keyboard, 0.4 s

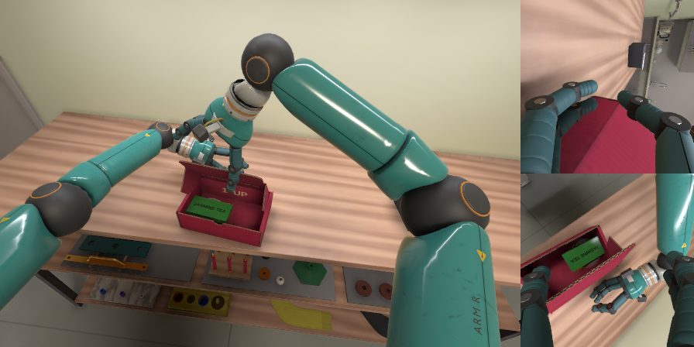R -89 336 380, -45 88 14, -71 -45 54, 126, tips 0 -76 146, 12 74 147, -12 74 146. L -29 499 524, 92 37 -11, 36 -93 -10, 22, tips 0 20 146, 12 -19 146, -12 -19 146. Base. Camera 578, 4 70 71, 100 -6 0

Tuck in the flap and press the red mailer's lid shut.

R> d4 r28 w33
